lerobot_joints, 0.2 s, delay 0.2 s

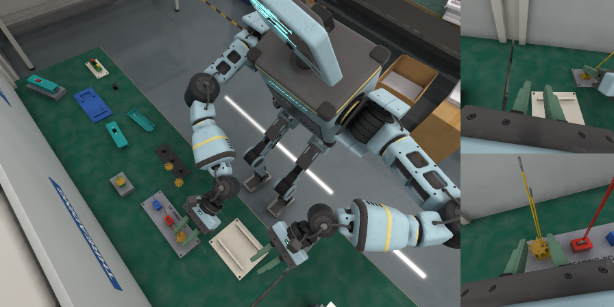R joints 124 -10 -111 64 41 -65 -83, 695 98 855, 83 0 -56, -1 -100 -1, 35. L joints 146 71 -121 124 41 -43 -113, 585 310 922, 80 -16 -57, -20 -98 0, 24. Torso joints 331. Base. Camera 768 334 1702, -38 -37 -85, -75 66 6
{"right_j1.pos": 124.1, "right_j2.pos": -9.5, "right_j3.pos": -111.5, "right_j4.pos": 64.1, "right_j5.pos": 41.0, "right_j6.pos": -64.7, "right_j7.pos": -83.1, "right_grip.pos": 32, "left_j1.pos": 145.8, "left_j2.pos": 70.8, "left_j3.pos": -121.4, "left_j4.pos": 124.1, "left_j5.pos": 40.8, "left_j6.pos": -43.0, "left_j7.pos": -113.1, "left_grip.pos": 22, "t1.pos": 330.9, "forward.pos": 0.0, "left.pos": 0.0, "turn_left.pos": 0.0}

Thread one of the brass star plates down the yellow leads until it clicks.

{"right_j1.pos": 123.8, "right_j2.pos": -9.7, "right_j3.pos": -111.8, "right_j4.pos": 64.6, "right_j5.pos": 40.0, "right_j6.pos": -65.1, "right_j7.pos": -82.0, "right_grip.pos": 23, "left_j1.pos": 145.8, "left_j2.pos": 70.8, "left_j3.pos": -121.4, "left_j4.pos": 124.1, "left_j5.pos": 40.8, "left_j6.pos": -43.0, "left_j7.pos": -113.1, "left_grip.pos": 22, "t1.pos": 330.9, "forward.pos": 0.0, "left.pos": 0.1, "turn_left.pos": 0.0}
